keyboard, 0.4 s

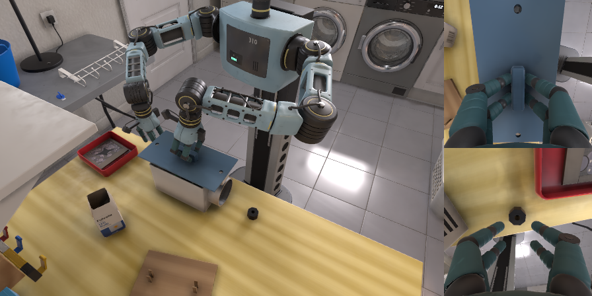R -263 698 770, 6 100 7, -72 0 69, 42, tips 18 -29 131, 19 29 131, -19 29 132, -19 -29 131. L -110 592 595, -15 98 9, 51 0 86, 14, tips 19 15 131, 19 -15 130, -19 -15 130, -19 15 131. Base. Camera 756, -1 69 72, 100 1 0

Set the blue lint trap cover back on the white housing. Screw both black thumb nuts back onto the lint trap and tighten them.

R> x1 L> f2 s1 x14 ring 0 -2 -2
